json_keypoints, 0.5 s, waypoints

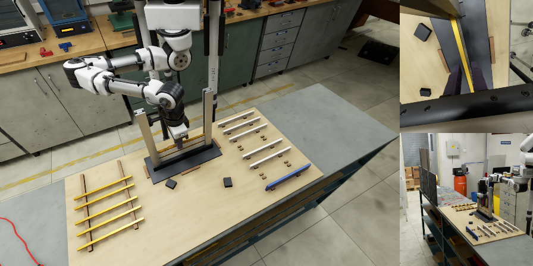R 568 37 116, 0 0 -100, -86 -51 0, 20. Base. Camera 1017 158 695, -65 -6 -75, -7 100 -2
{"arm": {"points": [568.1, 36.5, 235.6, 584.9, 46.6, 115.5, 550.5, 26.5, 115.6]}, "base": [0.0, 0.0, 0.000]}

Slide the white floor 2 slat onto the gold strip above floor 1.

{"arm": {"points": [570.2, 33.0, 277.1, 587.3, 43.2, 157.1, 552.8, 23.1, 157.1]}, "base": [0.1, 0.0, 0.000]}
